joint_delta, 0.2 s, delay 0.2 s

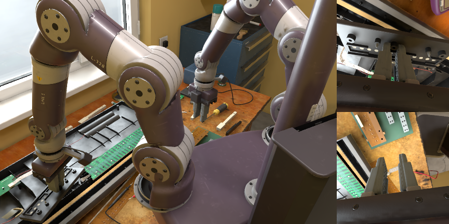R joints -12 12 35 107 0 27 -94, 376 -119 967, 0 0 -100, -96 -27 0, 23. L joints 44 10 36 116 1 10 -1, 284 407 947, 10 9 -99, -69 72 0, 11. Torso joints 754. Base. Camera -298 380 1553, 72 -39 -57, -45 -89 4

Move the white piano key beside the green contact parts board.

R498501500499499501502500 L501501500498500501499489 B531389535
